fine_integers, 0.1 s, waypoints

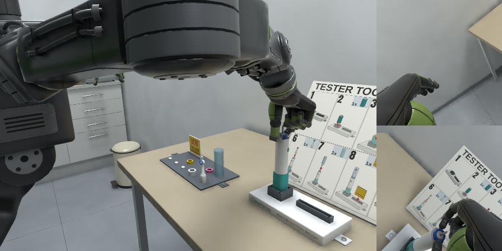R 500 -339 167, 2 4 -100, 98 19 3, 12, tips 17 28 106, 18 65 108, 6 45 63, -10 43 56, -22 42 51. L 355 469 252, 0 0 -100, -100 0 0, 96, tips 15 12 123, 21 -106 124, 4 -106 125, -13 -107 122, -28 -104 102. Base. Camera 17 -721 379, 50 82 -28, 84 -53 -5
49961,-33940,16715,-19997,-24166,-685,1159,1743,2818,10579,1784,6481,10785,636,4472,6272,-1007,4330,5577,-2196,4208,5095,35480,46947,25226,22205,-22205,-3,9600,1504,1198,12309,2112,-10565,12424,396,-10619,12530,-1256,-10690,12154,-2815,-10437,10222,0,0,0

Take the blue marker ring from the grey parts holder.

49954,-33793,18817,-19999,-24172,-558,2152,1692,2053,10684,1669,7022,10792,636,4373,7271,-994,4110,6203,-2093,3898,5837,35506,46932,25227,22209,-22208,-3,9600,1502,1198,12309,2112,-10565,12424,396,-10619,12530,-1257,-10690,12154,-2816,-10437,10222,57,50,-1
